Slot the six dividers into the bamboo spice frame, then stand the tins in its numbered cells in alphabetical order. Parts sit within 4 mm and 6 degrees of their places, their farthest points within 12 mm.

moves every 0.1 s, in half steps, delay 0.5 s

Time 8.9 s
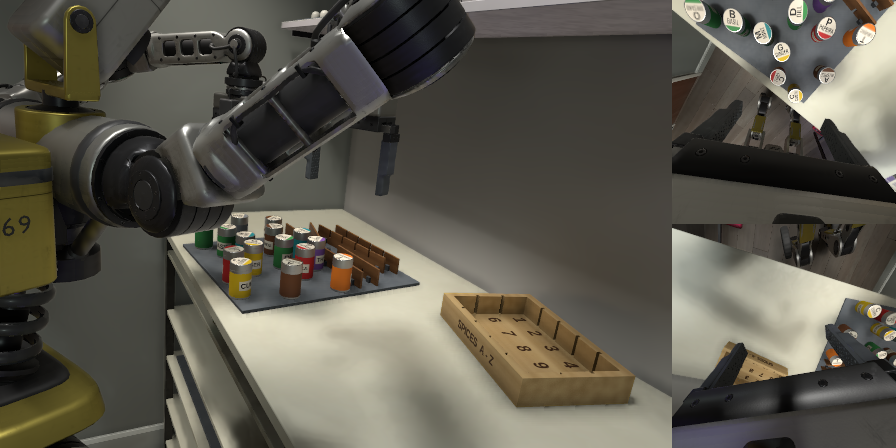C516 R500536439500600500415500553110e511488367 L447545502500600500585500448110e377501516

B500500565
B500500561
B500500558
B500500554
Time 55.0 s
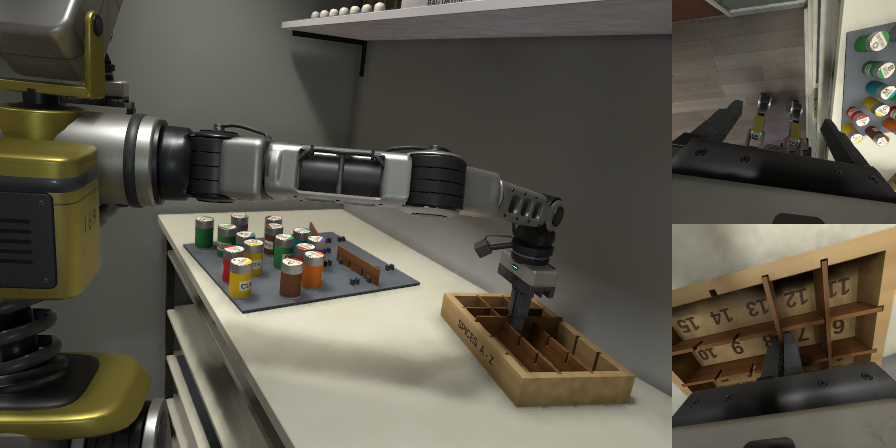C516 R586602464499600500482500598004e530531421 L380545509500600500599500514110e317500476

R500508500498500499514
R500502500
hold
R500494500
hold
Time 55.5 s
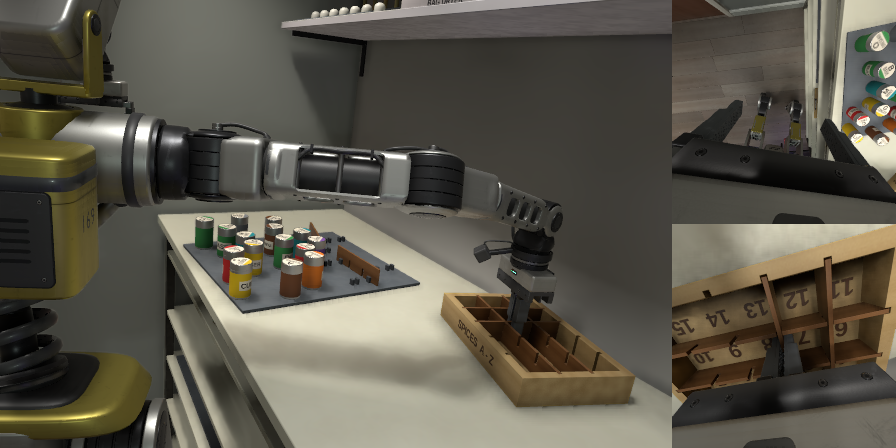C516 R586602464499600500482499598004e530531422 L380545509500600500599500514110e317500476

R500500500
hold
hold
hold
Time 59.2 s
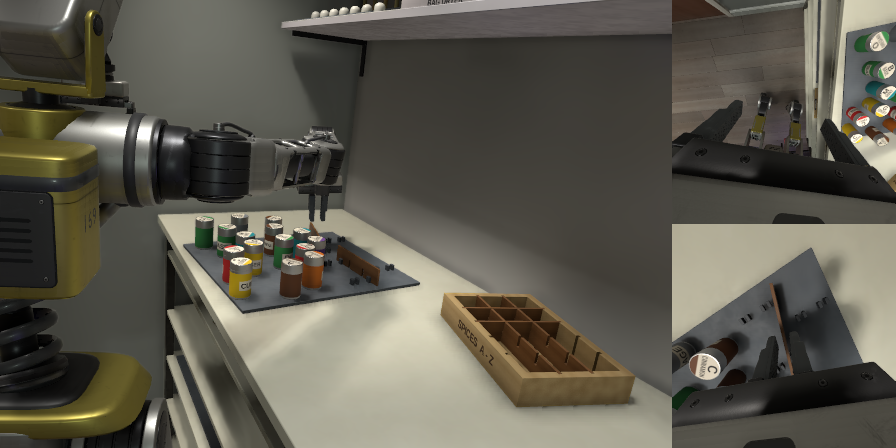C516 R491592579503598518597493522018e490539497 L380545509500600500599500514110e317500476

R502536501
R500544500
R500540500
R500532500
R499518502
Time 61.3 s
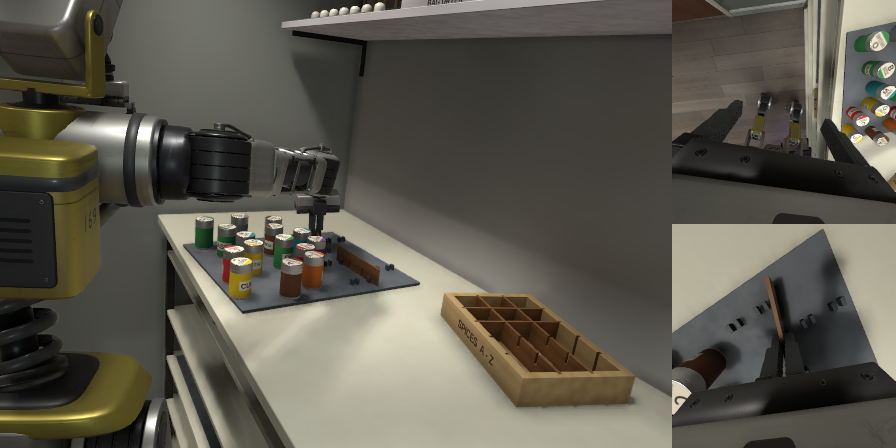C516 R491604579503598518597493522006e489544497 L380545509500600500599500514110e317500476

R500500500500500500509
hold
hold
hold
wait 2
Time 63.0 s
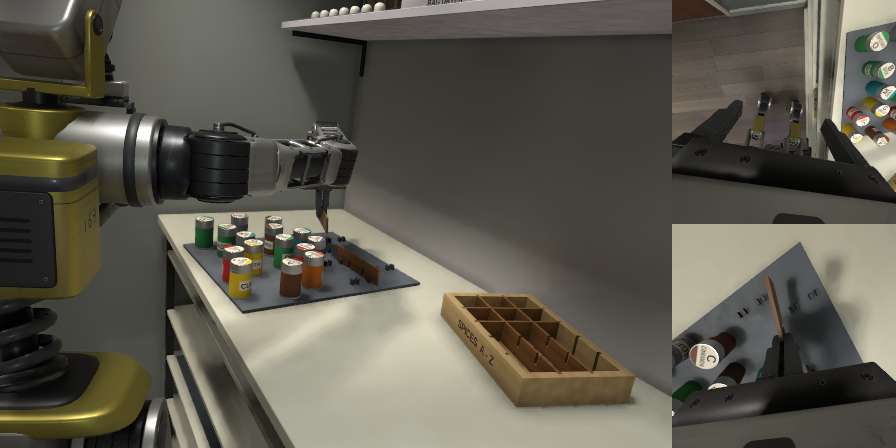C516 R497585571505598518599493512004e506537487 L380545509500600500599500514110e317500476

R585502393499538502500
R585502393499538502500
R585502393501540503500
R585500393501540503500e515480402
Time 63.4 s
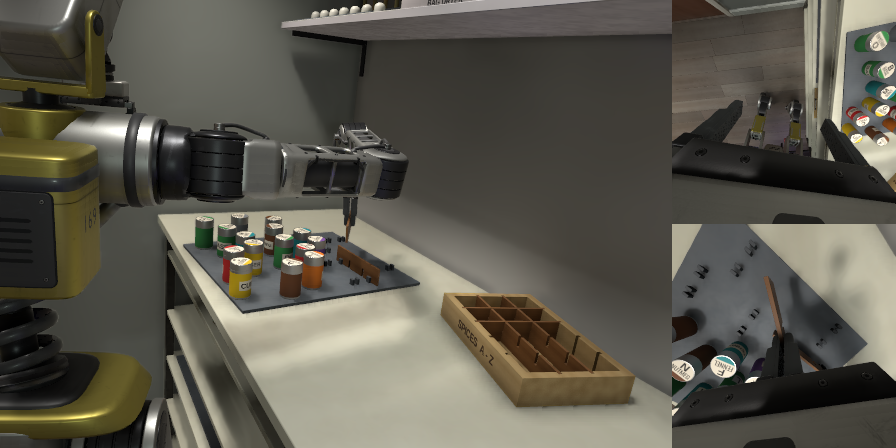C516 R516584548508598517598495483004e523536464 L380545509500600500599500514110e317500476

R584500394499538502500e505486409
R584500394499538502500e499486417
R584500394500538500500e494488419
R584500394502538501500
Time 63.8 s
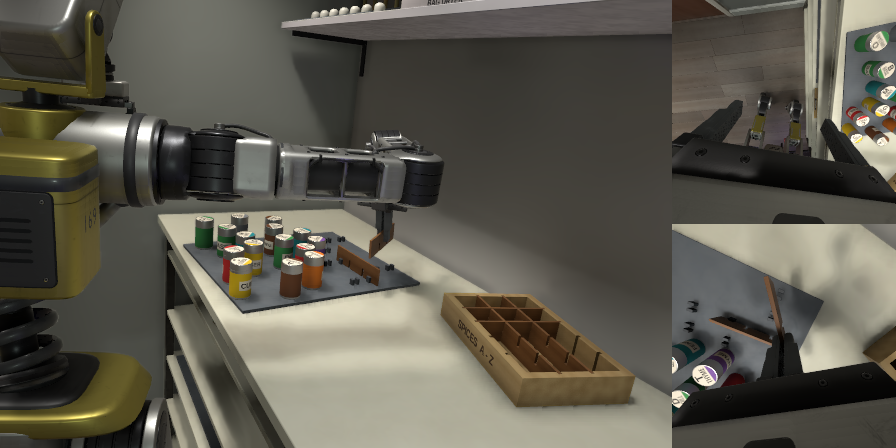C516 R535585524511598514589496455004e530532441 L380545509500600500599500514110e317500476

R584500394502538501500
R585502393500538500500
R582504394500538500500e487498453
R583506396500538500500
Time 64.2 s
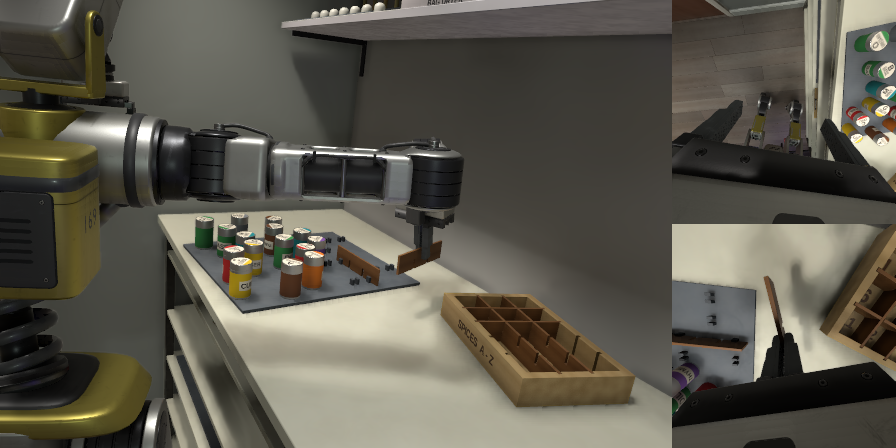C516 R554585501514598511572498430004e530528422 L380545509500600500599500514110e317500476

R581508400502538501500
R568510413500532500500
R554510428500524500500
R537510453500516500500
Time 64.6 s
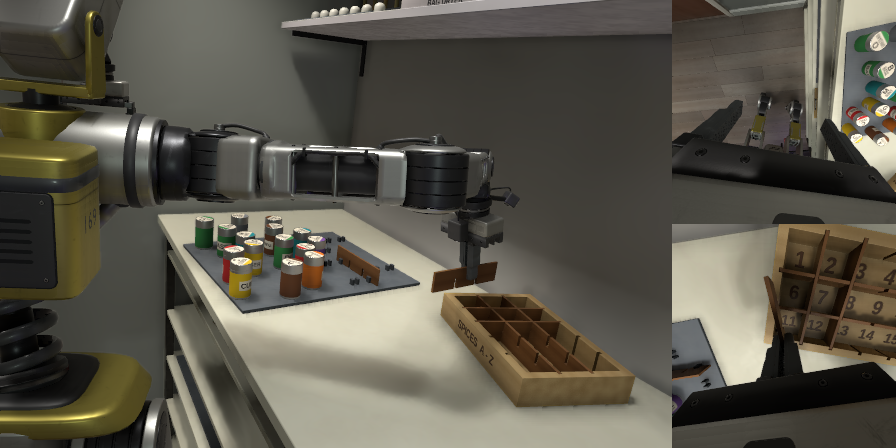C516 R572585477516598507549499413004e527526409 L380545509500600500599500514110e317500476

R521510475501510498500
R509508491
R502502496
hold
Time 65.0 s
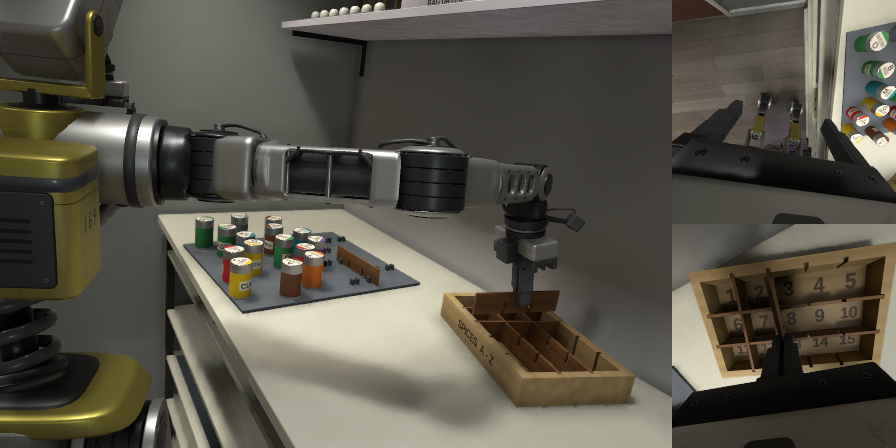C516 R588587457516599504524500403004e526526405 L380545509500600500599500514110e317500476

hold
R502510501e504512504
R504522502
R502524501
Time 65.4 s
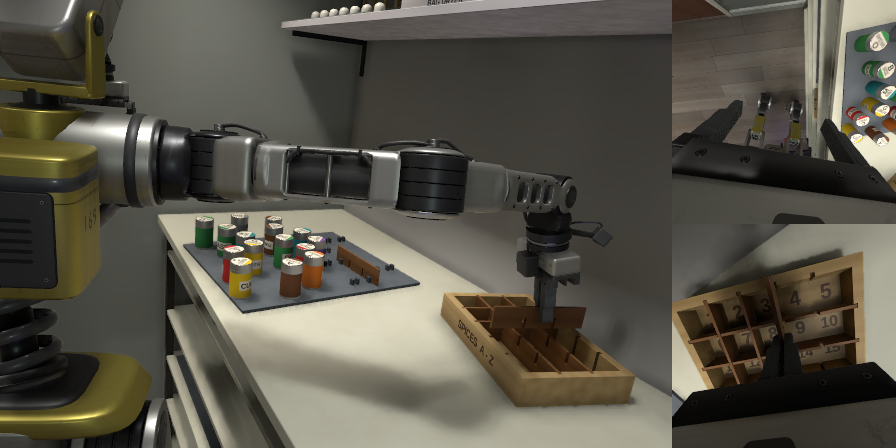C516 R593589451517598503518500402004e526527405 L380545509500600500599500514110e317500476

R500520500
R500514500
R500508500
R500504500
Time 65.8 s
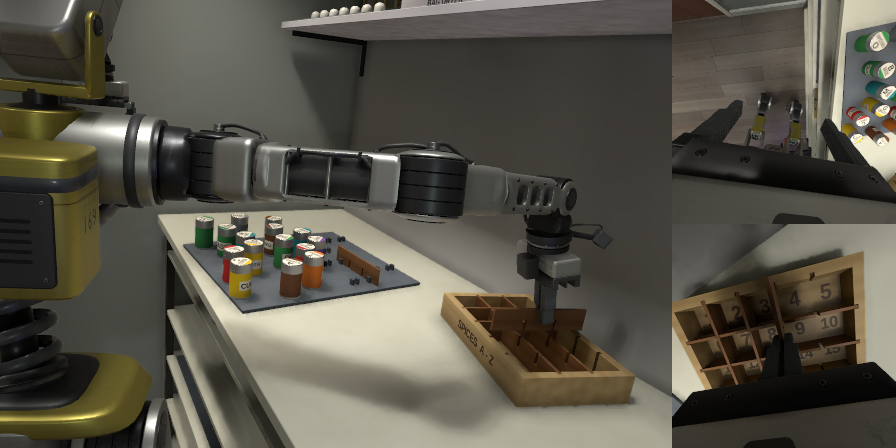C516 R593590451517598504518500402004e526528405 L380545509500600500599500514110e317500476

hold
hold
R500510500
R500522500
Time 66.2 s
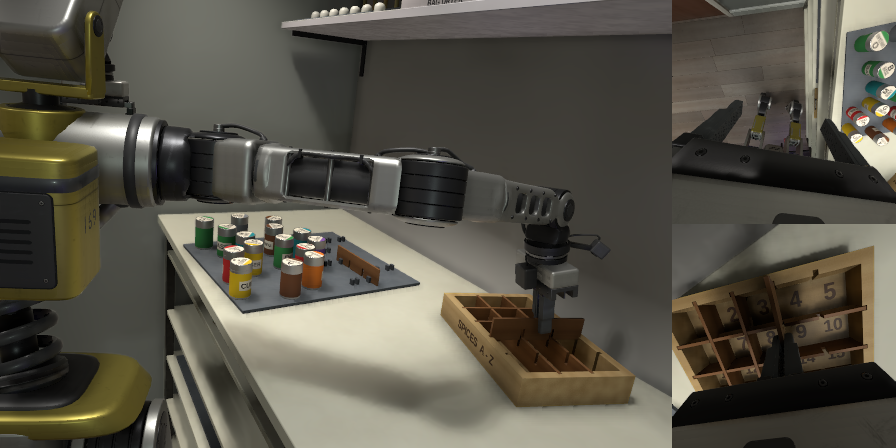C516 R593594451517598503518500402004e526529406 L380545509500600500599500514110e317500476

R500530500
R500532500
R499530502
R501526503
R502520501
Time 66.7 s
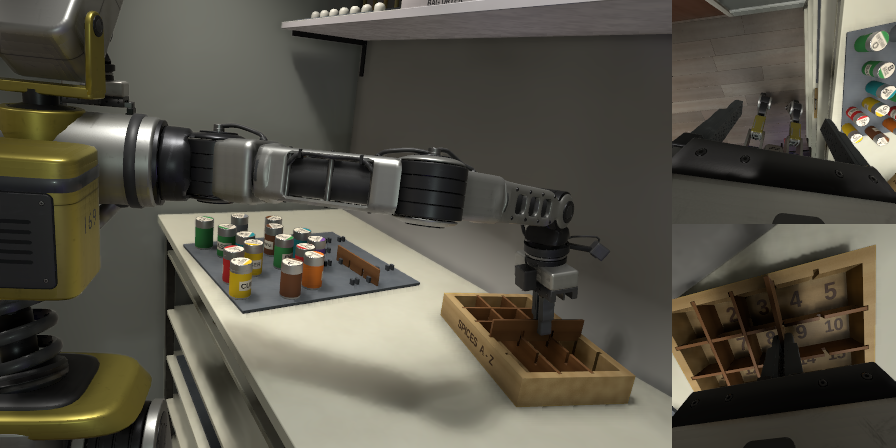C516 R593596451517598503518500402004e527530406 L380545509500600500599500514110e317500476

R500516500
hold
hold
R500508500499500502514
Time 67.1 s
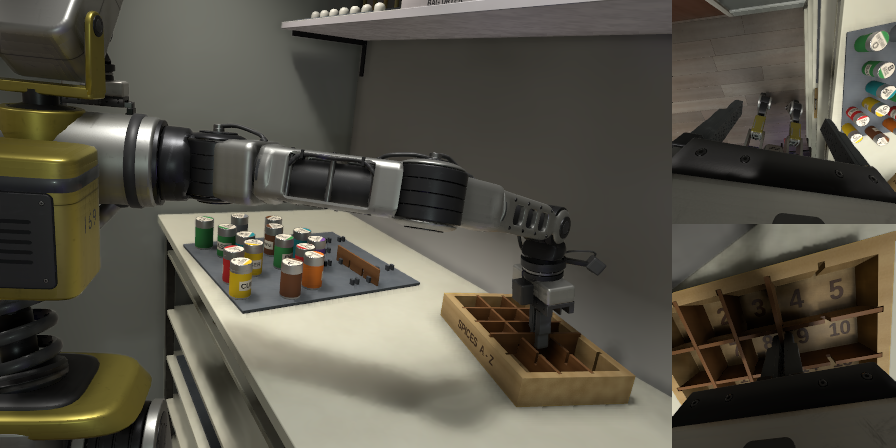C516 R593602451517598503518500402004e527532407 L380545509500600500599500514110e317500476

R500502500
hold
R501494498
hold
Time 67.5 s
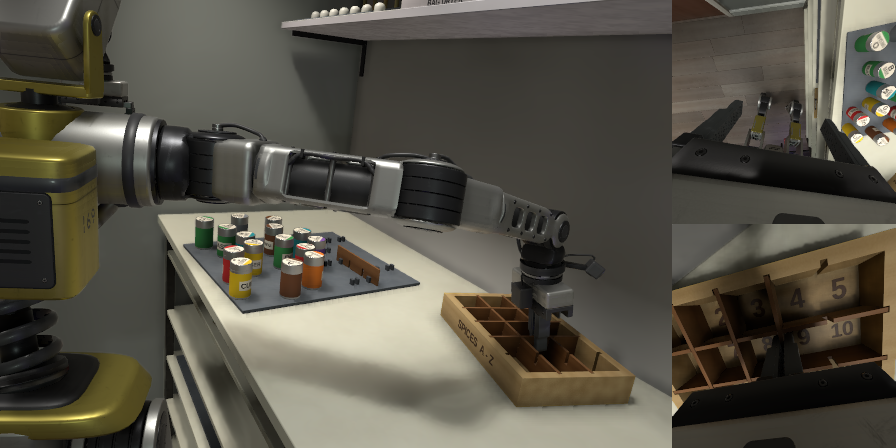C516 R593602451517598504518500402004e527532408 L380545509500600500599500514110e317500476

hold
hold
hold
R500482500
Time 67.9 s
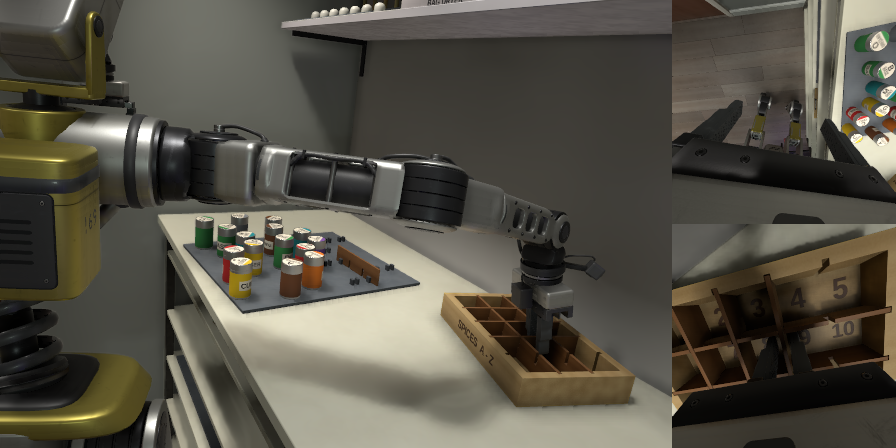C516 R593602451517599503518500402018e527532408 L380545509500600500599500514110e317500476

R499460502e496490491
R493430505500504500500e496486489
R484414519500508500500
R456430547499520502500
R428456578497534505500
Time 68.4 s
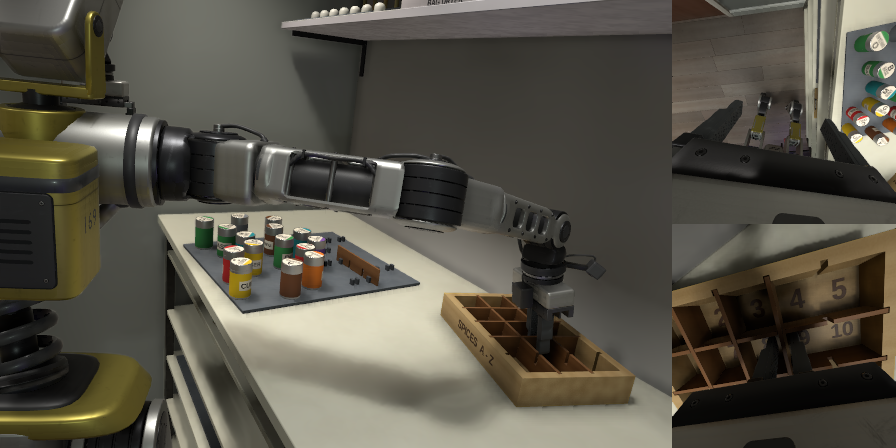C516 R593602451517599503518500402018e527531408 L380545509500600500599500514110e317500476

R414476596499540506500e509490531
R411488598501540507500e512502539
R412492597501542507500e513508549
R412496597501542507500
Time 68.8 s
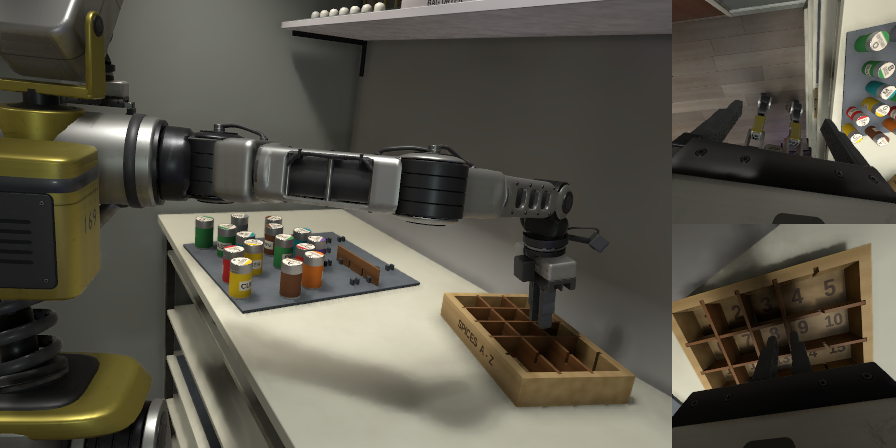C516 R590587454517599503513500401018e526526406 L380545509500600500599500514110e317500476

R411498598502542505500
R412500597502542505500
R412502597504542506500
R413504598504542506500
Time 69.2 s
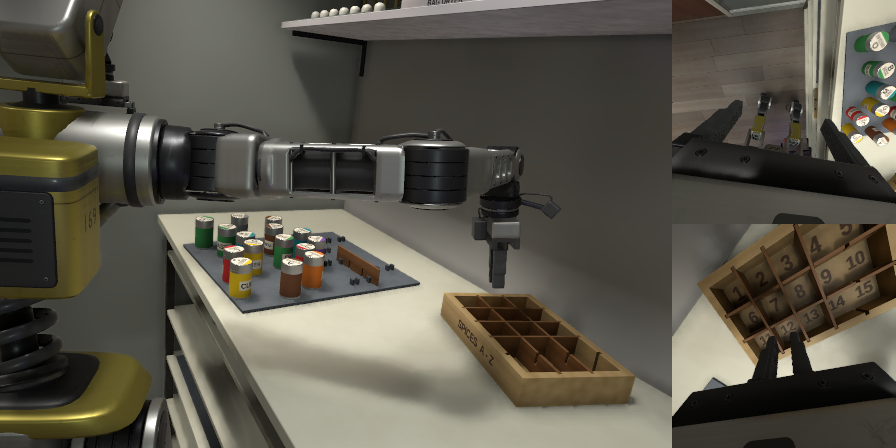C516 R571582475512599498484500401018e529526415 L380545509500600500599500514110e317500476

R412508599504542504500
R413514598504542504500
R415520594504540504500
R420524589504538504500
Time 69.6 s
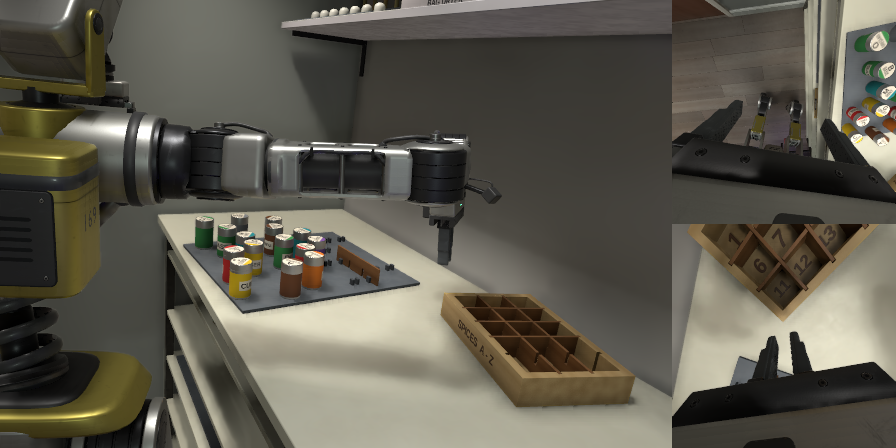C516 R552581496507600496454500411018e531528430 L380545509500600500599500514110e317500476

R434530574505532503500
R452532556504524502500
R472530533502514501500
R486524515502506501500
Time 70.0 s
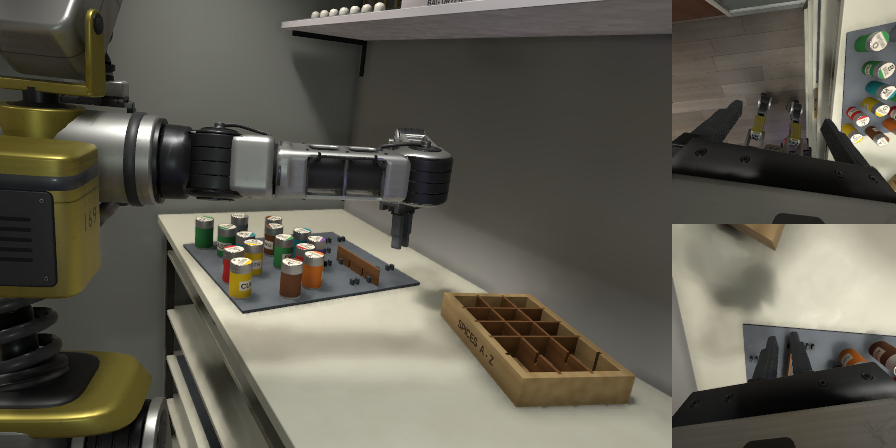C516 R532584518503600497429500430018e529533449 L380545509500600500599500514110e317500476

R496512504
hold
hold
hold
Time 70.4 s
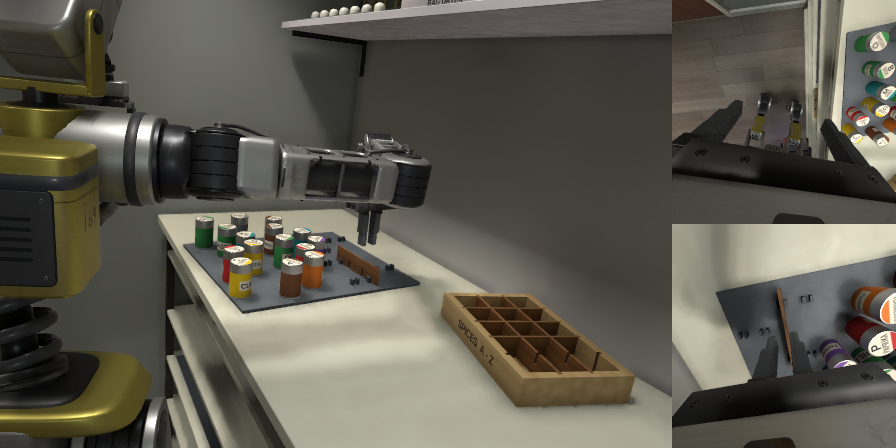C516 R520589532500600499416500446018e525537460 L380545509500600500599500514110e317500476

R501518498
R503536499500502500500
R503544499
R500542500
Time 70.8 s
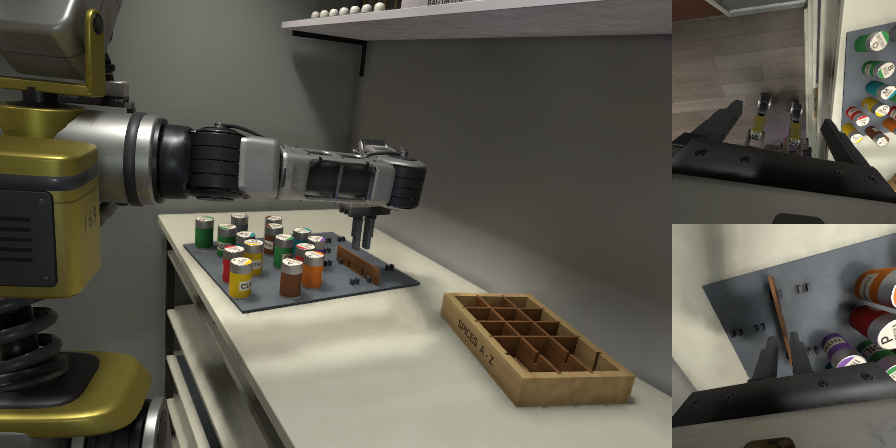C516 R518592534500600500415500448018e524538462 L380545509500600500599500514110e317500476

R498532499
R500518500
R500508500
hold
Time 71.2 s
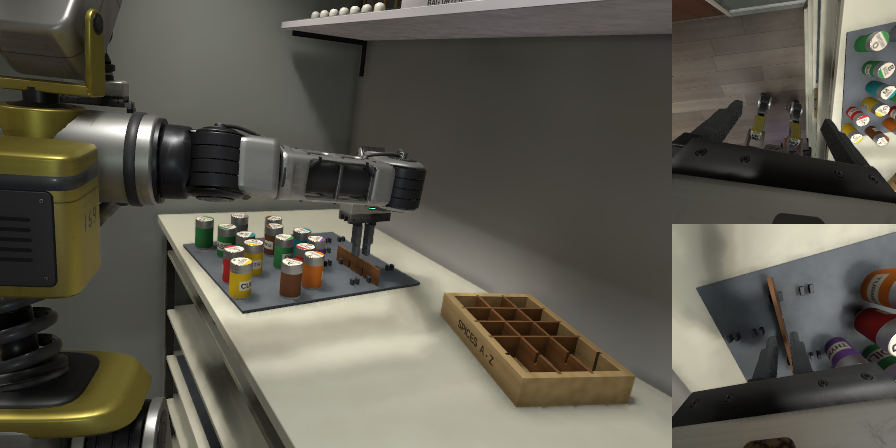C516 R518599534500600500414500449018e524539461 L380545509500600500599500514110e317500476

hold
hold
R500500500500500500482
hold
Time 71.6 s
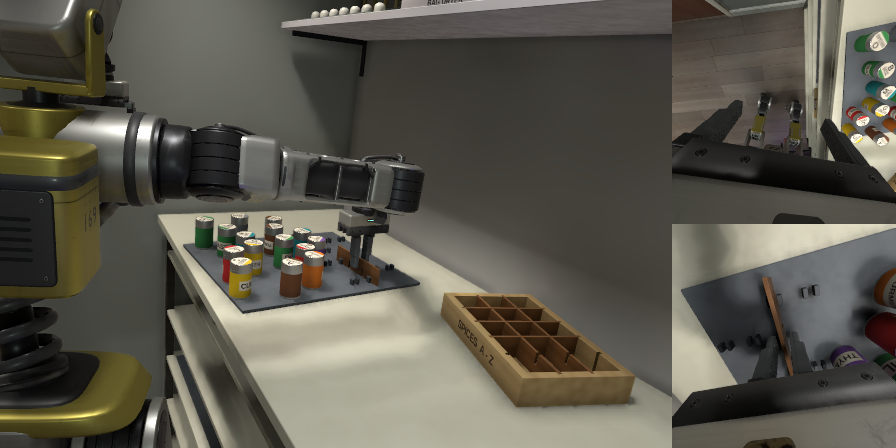C516 R518604533500600500414500449018e524540462 L380545509500600500599500514110e317500476

hold
hold
hold
hold
R500484500
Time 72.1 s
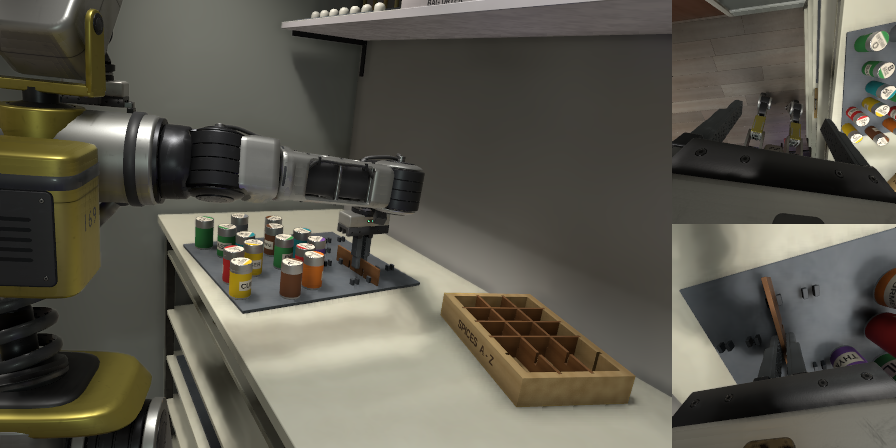C516 R518604533500600500414500449004e524540462 L380545509500600500599500514110e317500476

R503464499
R506434492500496500500
R515418479500492500500
R541438449500482500500
R565470419500470500500
R577490404500466500500
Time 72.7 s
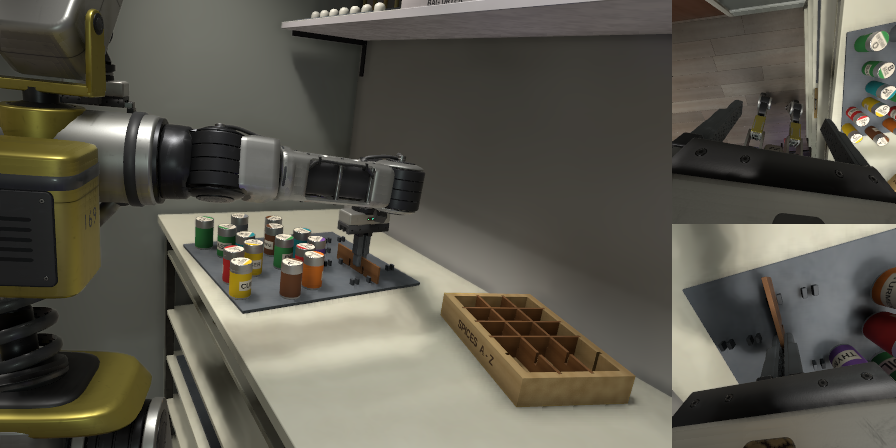C516 R518600533500600500414500449004e524540461 L380545509500600500599500514110e317500476

R579496401499464502500e518472406
R576500402499464502500e510476409
R578500402500464500500e503478414
R578500402498464499500e496476422
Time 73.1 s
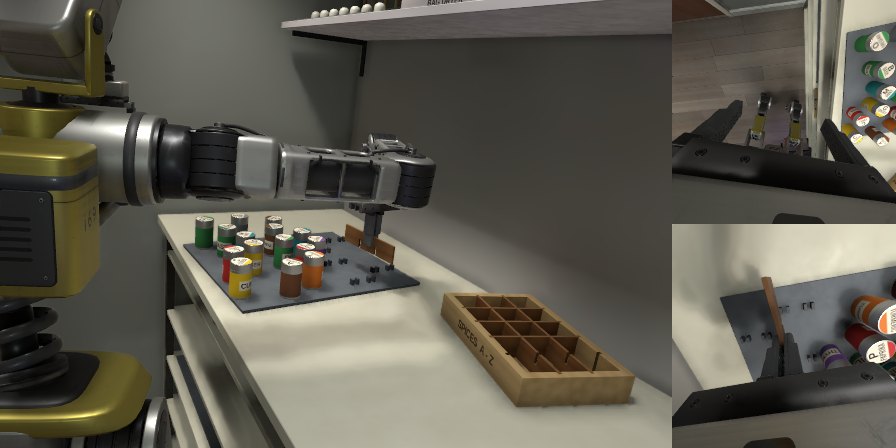C516 R527587523500600500422501437004e528534450 L380545509500600500599500514110e317500476

R578500402498464499500e493480429
R578500402500464500500e490484435
R580500402500464500500e487486440
R579502401500464500500e487492449
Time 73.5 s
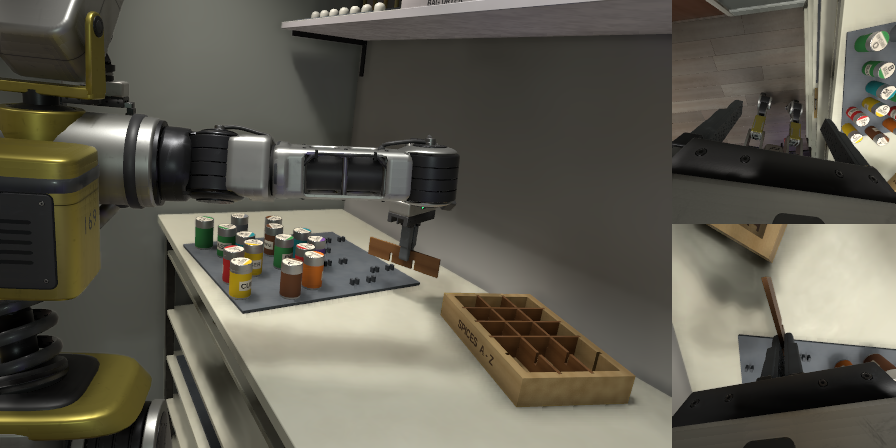C516 R544587501500600501442500419004e531528430 L380545509500600500599500514110e317500476

R578500402500464500500e489498459
R578500402500464500500e491502469
R578502402499464497500e494506477
R576504406499464497500
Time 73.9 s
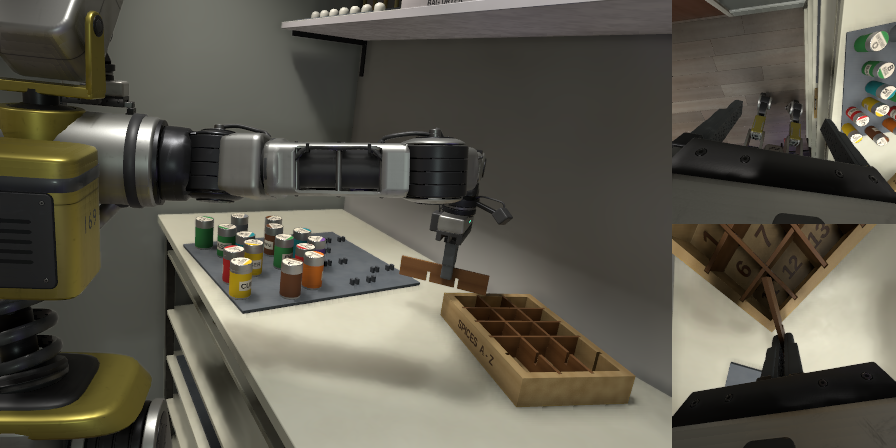C516 R562587479500600500466500406004e529524415 L380545509500600500599500514110e317500476

R571504411500466500500
R562504426500470500500
R548506444499476497500
R530506462498484499500
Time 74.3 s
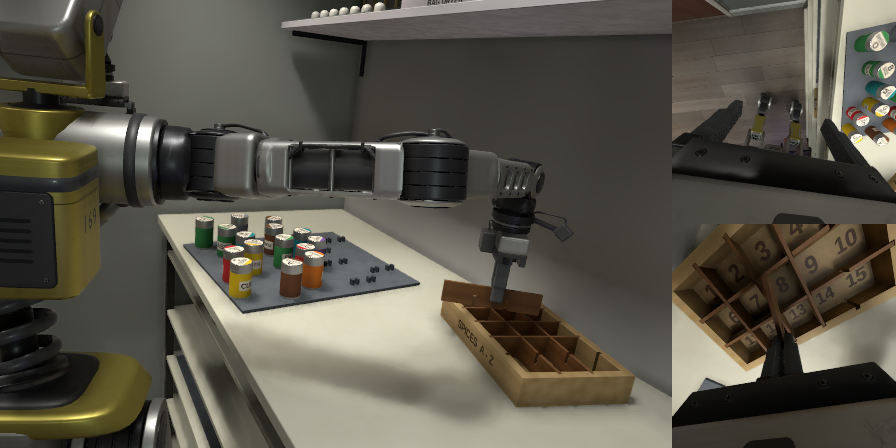C516 R579587458500600500492500400004e527525408 L380545509500600500599500514110e317500476

R518504478498492499500
R509502491500496500500
hold
R500500500
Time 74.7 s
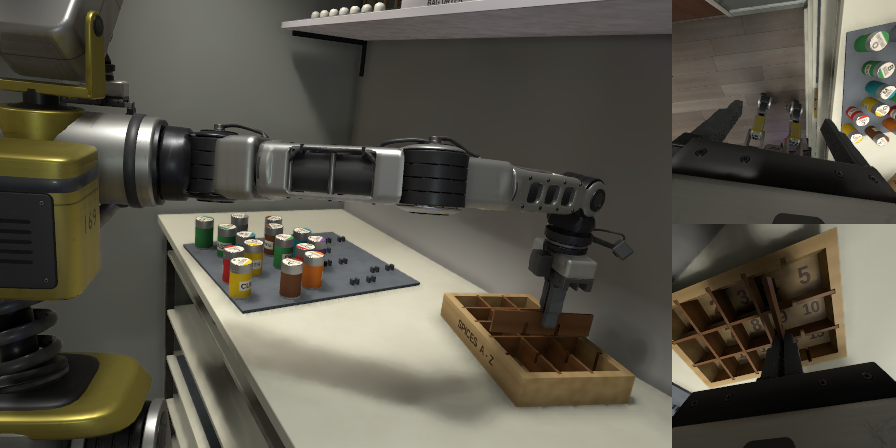C516 R592588441500600500514500401004e527527409 L380545509500600500599500514110e317500476

hold
R500502500
R500512500
R498522499
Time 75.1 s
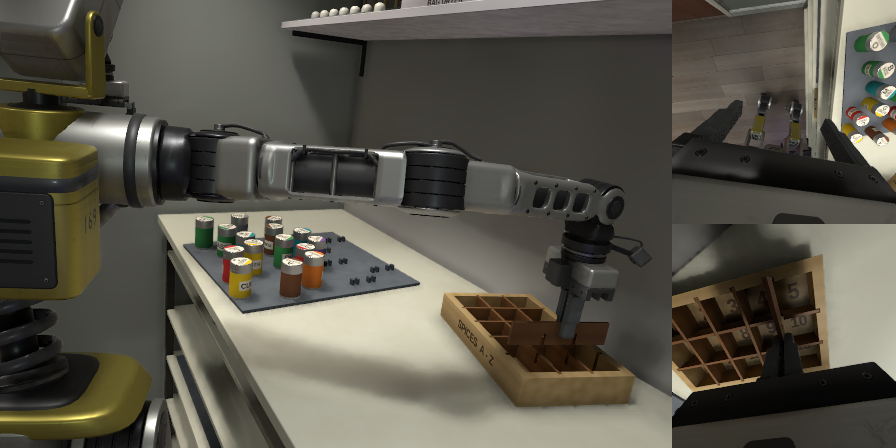C516 R595589438500600500518500402004e528528411 L380545509500600500599500514110e317500476

R500524500
R500520500
R500514500
R500508500
hold
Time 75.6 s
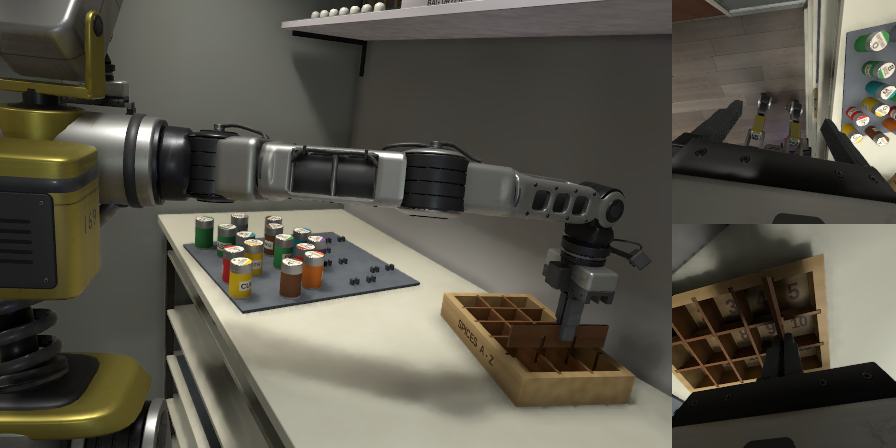C516 R595591438500600500518500402004e528529411 L380545509500600500599500514110e317500476

hold
hold
R500512500
R500522500
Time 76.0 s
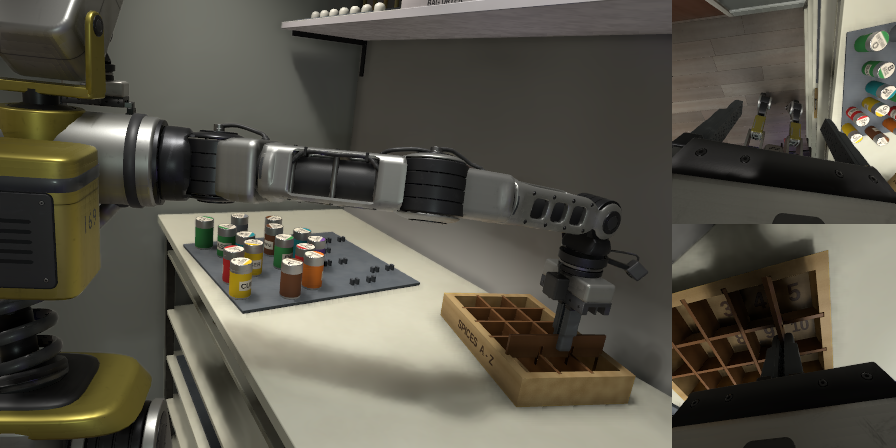C516 R595594437500600500518500402004e528530411 L380545509500600500599500514110e317500476

R500530500
R500532500
R500530500
R500526500
R500520500
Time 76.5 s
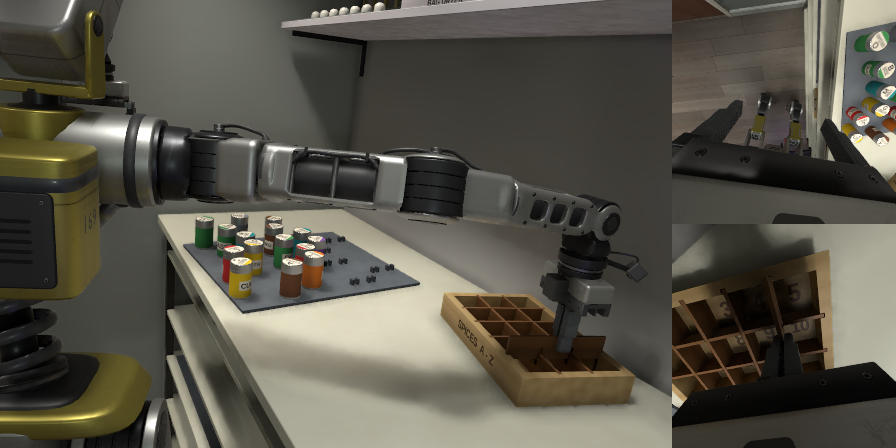C516 R595596438500600500518500402004e528531412 L380545509500600500599500514110e317500476

R500518500
hold
hold
R500510500500500500514e497508492
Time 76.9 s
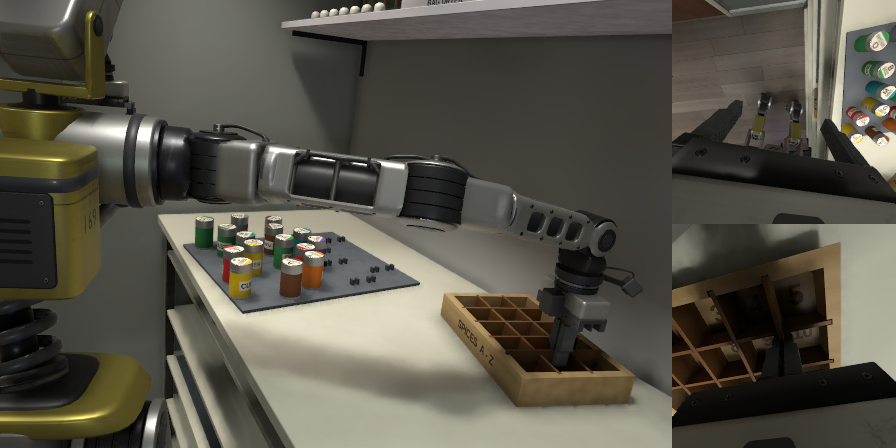C516 R595602438500600500518500402004e529533413 L380545509500600500599500514110e317500476

R500502500
R500500500
hold
hold
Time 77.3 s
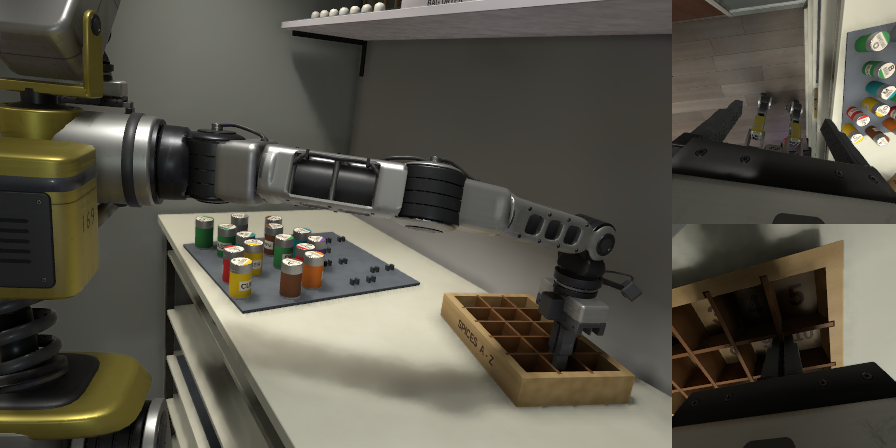C516 R595602438500600500518500402004e529533413 L380545509500600500599500514110e317500476

hold
hold
hold
R500484500498500499538
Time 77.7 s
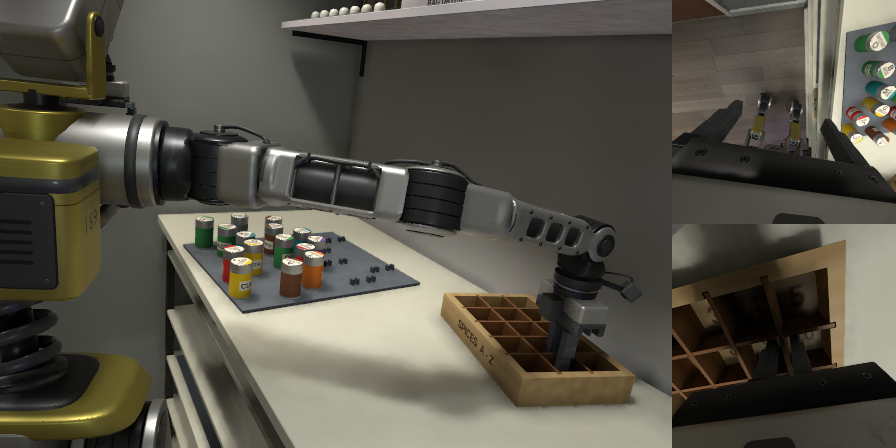C516 R595603438500600500518500402018e529534412 L380545509500600500599500514110e317500476

R499462502
R488434505500496500500
R473418513502492501500
R442440527501484503500e483468454
R414474542499476506500e479478452
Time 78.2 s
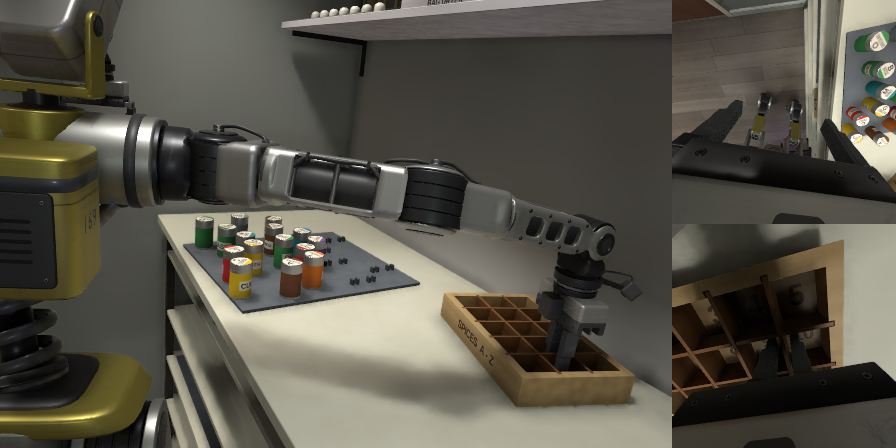C516 R595601438500600500518500402024e528533412 L380545509500600500599500514110e317500476

R395494553497470505500e481486457
R385500556497468505500e485488468
R381500559498466508500e488492479
R381502559498466508500e494494490
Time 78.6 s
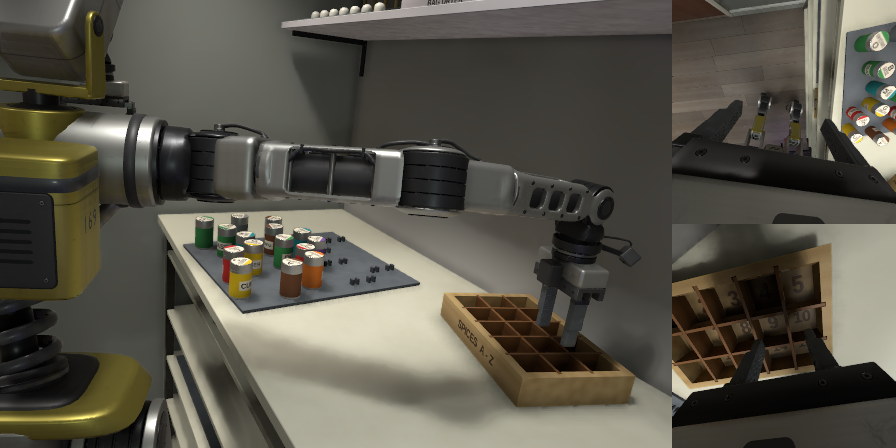C516 R588587441499600500524500403056e526526405 L380545509500600500599500514110e317500476

R381502559496466507500e501496503
R382502557496466507500e505498512
R381500559496466507500e513504524
R381502559496466507500
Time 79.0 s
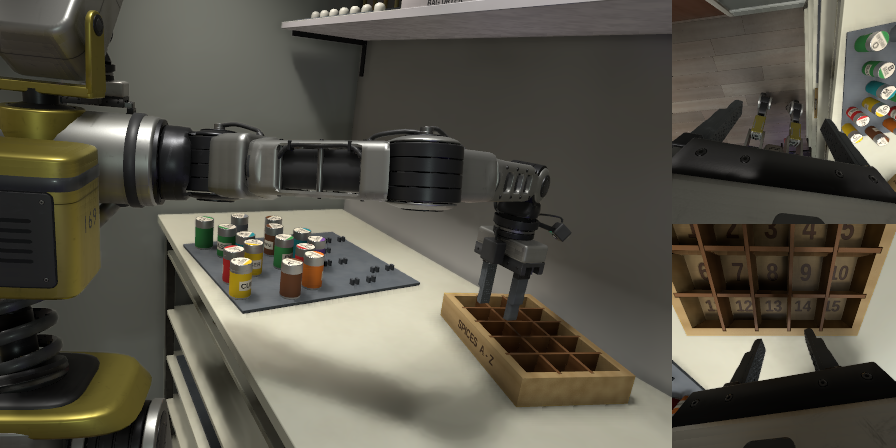C516 R564586453496600497546499411056e522523398 L380545509500600500599500514110e317500476

R384502558496466507500
R383502556495466506500
R383500556496466504500
R385500556496466504500e523528592
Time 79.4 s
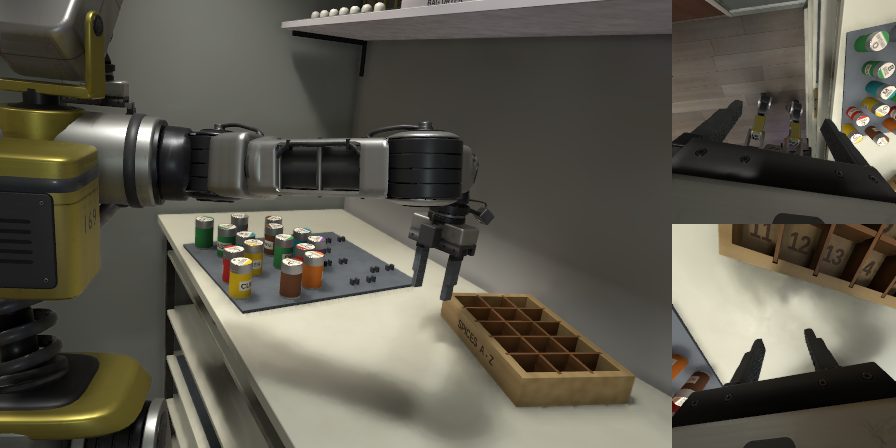C516 R539586465493600493567499426056e523522400 L380545509500600500599500514110e317500476

R387500556496468504500
R392500556496468504500
R405500547495472502500
R423500538496478503500
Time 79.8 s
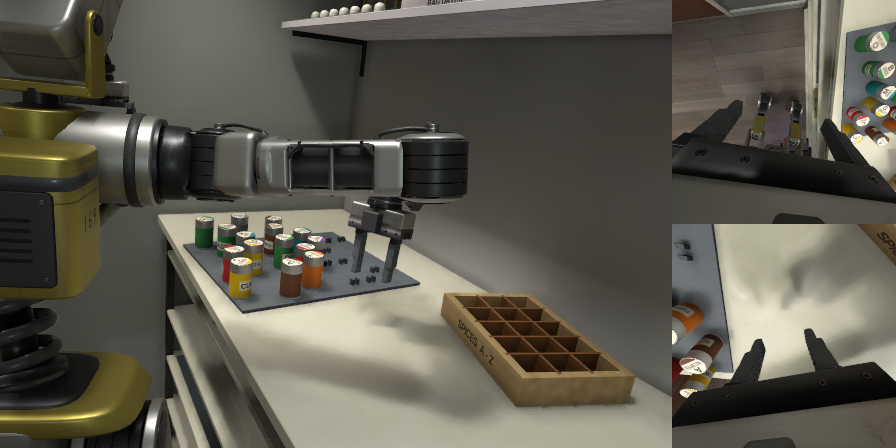C516 R513586478493599487584499446056e528523413 L380545509500600500599500514110e317500476

R446500527496484503500
R467500517497490501500
R482500509
hold
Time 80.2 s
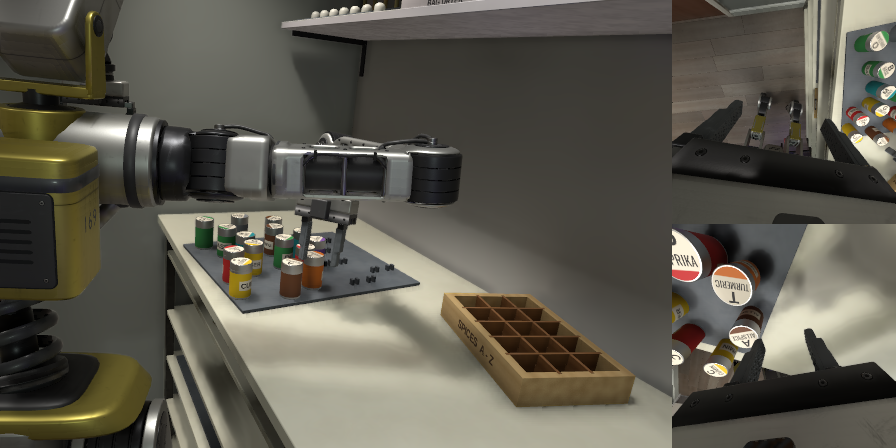C516 R492586488494598482594500466056e531529431 L380545509500600500599500514110e317500476

hold
R504522500502502501500
R507542499502504501500
R505544498
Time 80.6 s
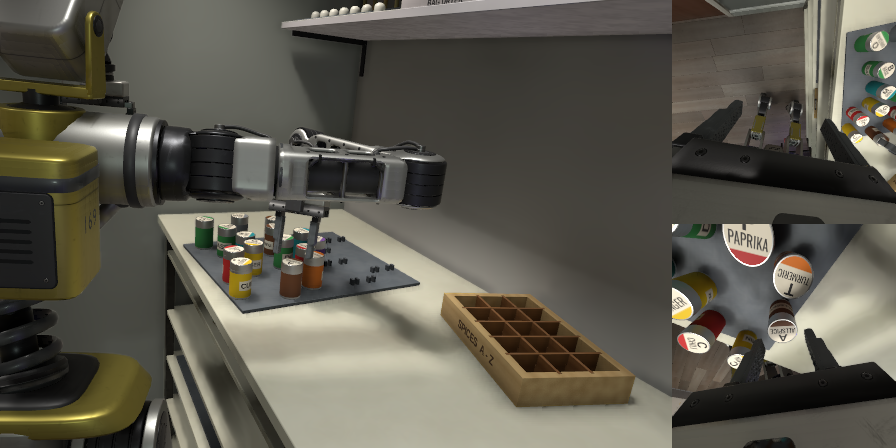C516 R481586493495598479597500476056e529534447 L380545509500600500599500514110e317500476

R502534501500502500500
R500518500
R500506500
hold
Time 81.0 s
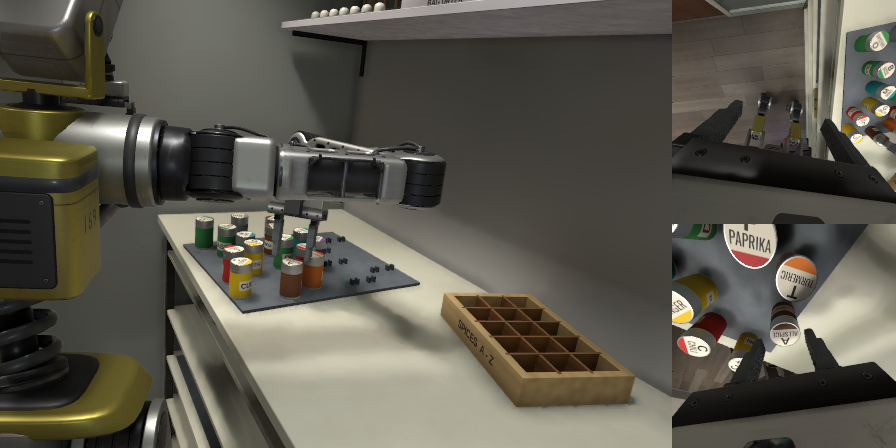C516 R482590493495598480597500474056e529534447 L380545509500600500599500514110e317500476

hold
R500500500500500500482
hold
hold
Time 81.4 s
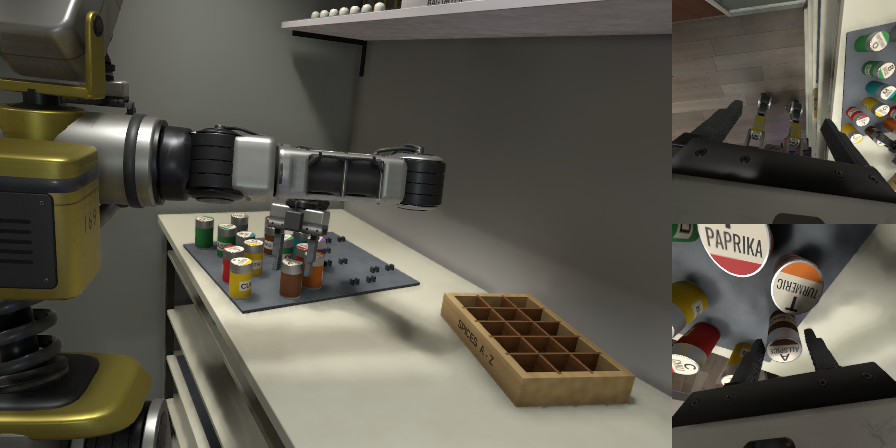C516 R482595493494598480596500473056e529534447 L380545509500600500599500514110e317500476

hold
R500490500500500500494
R500474500
R507446499500496500500
R519414498500490500500
